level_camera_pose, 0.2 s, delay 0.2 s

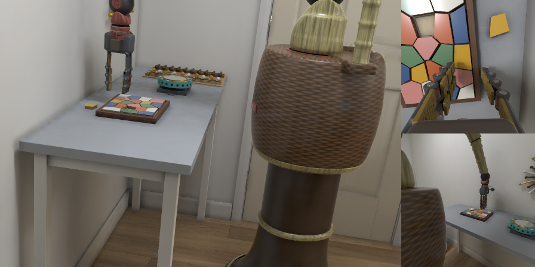R -246 389 1660, 0 100 0, -98 0 19, 46. Base. Camera 457, 3 30 95, 99 -10 0
R438597665500600500402500519046 B500500500

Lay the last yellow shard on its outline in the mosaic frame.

R423598653499600500402499521046
